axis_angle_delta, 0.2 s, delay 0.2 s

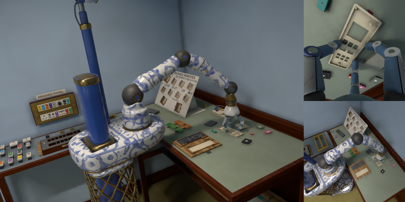R 584 -186 21, 0 -1 -100, 100 -7 1, 57, tips 0 -40 147, 28 19 146, -30 19 146. Base. Camera -507 -1152 760, 48 81 -34, 83 -54 -13

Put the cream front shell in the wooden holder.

position: 0.0 0.0 0.0; rotation: 0.06 -0.99 0.16 0.2; gripper: 3.8; thumb: 0.0 1.2 -0.2; index: -0.5 -0.6 -0.2; middle: 0.8 -0.7 -0.2
base: 0.0 0.0 0.0
